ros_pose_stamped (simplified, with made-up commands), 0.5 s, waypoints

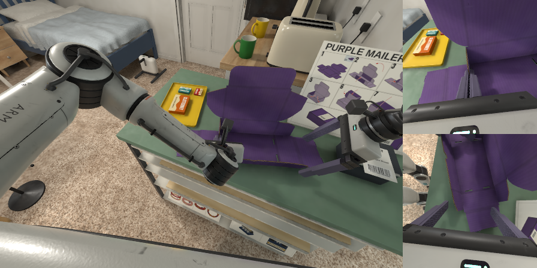R 446 -283 61, 13 35 -93, 95 -30 2, 128. L 500 -7 19, 77 1 -64, 2 -100 1, 2. Base. Head 8 52. Camera 141 10 499, 61 8 -79, 13 -99 0
right_pose: {position: {x: 0.4457, y: -0.2834, z: 0.0608}, orientation: {x: -0.790, y: -0.582, z: -0.159, w: 0.105}}
right_gripper: {position: 0.1278}
left_pose: {position: {x: 0.4998, y: -0.0068, z: 0.0195}, orientation: {x: 0.906, y: 0.011, z: 0.423, w: 0.001}}
left_gripper: {position: 0.0022}
base: {forward: 0.0000, left: 0.0000, turn_left: 0.000}
head: {pan: 0.131, tilt: 0.908}

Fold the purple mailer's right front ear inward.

right_pose: {position: {x: 0.4837, y: -0.2856, z: 0.0321}, orientation: {x: -0.786, y: -0.577, z: -0.179, w: 0.130}}
left_pose: {position: {x: 0.4985, y: -0.0051, z: 0.0002}, orientation: {x: 0.913, y: 0.010, z: 0.408, w: 0.000}}
left_gripper: {position: 0.0000}
